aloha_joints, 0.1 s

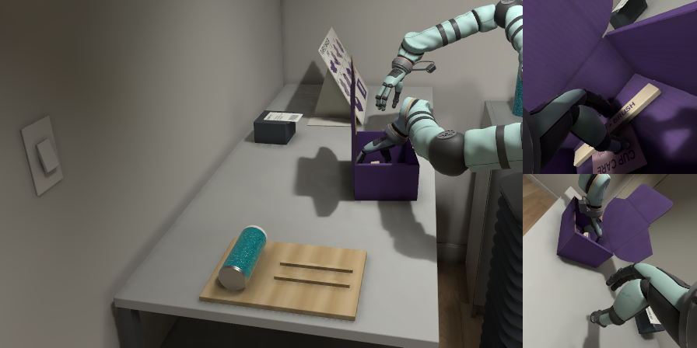R joints 33 111 -41 103 165 -47 -59, 448 -422 122, 14 8 -99, 63 77 15, 50, tips 12 8 105, 18 71 105, 4 70 105. L joints 85 6 -72 77 68 -102 115, 499 -152 20, 0 0 -100, -100 9 0, 50, tips 13 -7 105, 18 -70 106, 3 -69 106. Torso joints 223. Base. Camera 570 1243 666, 15 -89 -42, -99 -15 -5
[1.489, 0.098, -1.258, 1.346, 1.187, -1.779, 2.010, 0.62, 0.013, -0.007, 0.105, 0.018, -0.070, 0.106, 0.003, -0.069, 0.106, 0.568, 1.941, -0.723, 1.795, 2.877, -0.825, -1.036, 0.62, 0.012, 0.008, 0.105, 0.018, 0.071, 0.105, 0.004, 0.070, 0.105, 0.223, 0.000, 0.000, 0.000]

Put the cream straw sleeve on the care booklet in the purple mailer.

[1.489, 0.098, -1.258, 1.346, 1.187, -1.778, 2.009, 0.96, 0.013, 0.006, 0.105, 0.018, -0.082, 0.106, 0.004, -0.087, 0.105, 0.568, 1.941, -0.723, 1.794, 2.877, -0.825, -1.036, 0.62, 0.012, 0.008, 0.105, 0.017, 0.070, 0.105, 0.004, 0.071, 0.106, 0.223, 0.000, 0.000, 0.000]
